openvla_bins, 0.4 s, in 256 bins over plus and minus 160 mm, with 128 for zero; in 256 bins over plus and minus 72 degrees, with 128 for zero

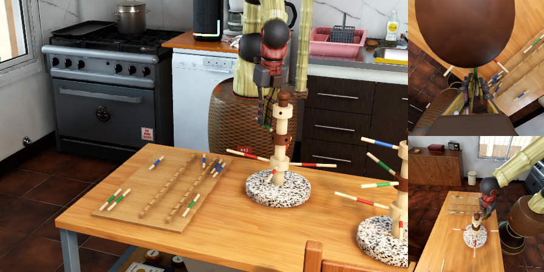R 189 -55 1661, -7 87 49, -90 16 -40, 10. Base. Camera 795, 0 -92 -38

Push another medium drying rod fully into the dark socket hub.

128 126 127 128 128 128 38 128 128 128
